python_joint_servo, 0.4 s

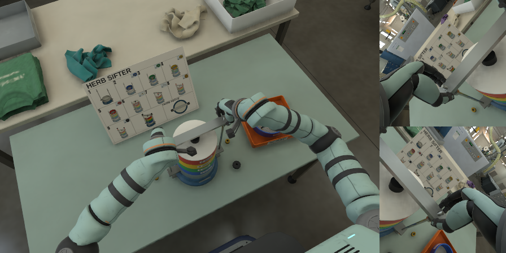R joints 65 34 -28 107 89 -133 96, 537 -109 306, 0 0 -100, 99 11 0, 24, tips 14 22 104, 18 58 105, 3 58 104. L joints 81 52 -54 108 91 -105 97, 536 108 306, 0 0 -100, -100 10 0, 24, tips 13 -22 104, 16 -58 105, 3 -58 104. Torso joints 257. Base. Camera 194 154 1062, 43 -18 -89, -43 -90 -3
right.servo_j([1.132, 0.599, -0.494, 1.871, 1.550, -2.314, 1.671])
right.gripper.move(0.024)
right.move_thumb(0.014, 0.022, 0.104)
right.move_index(0.018, 0.058, 0.105)
right.move_middle(0.003, 0.058, 0.104)
left.servo_j([1.415, 0.907, -0.950, 1.889, 1.591, -1.833, 1.694])
left.gripper.move(0.024)
left.move_thumb(0.013, -0.022, 0.104)
left.move_index(0.016, -0.058, 0.105)
left.move_middle(0.003, -0.058, 0.104)
torso.move(0.257)
base.move(0.000, 0.000, 0.000)

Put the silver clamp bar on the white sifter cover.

right.servo_j([1.124, 0.599, -0.489, 1.868, 1.539, -2.305, 1.654])
right.gripper.move(0.009)
right.move_thumb(0.015, 0.054, 0.090)
right.move_index(0.017, 0.036, 0.097)
right.move_middle(0.004, 0.048, 0.100)
left.servo_j([1.413, 0.900, -0.952, 1.883, 1.583, -1.830, 1.689])
left.gripper.move(0.008)
left.move_thumb(0.014, -0.056, 0.089)
left.move_index(0.017, -0.034, 0.095)
left.move_middle(0.004, -0.047, 0.100)
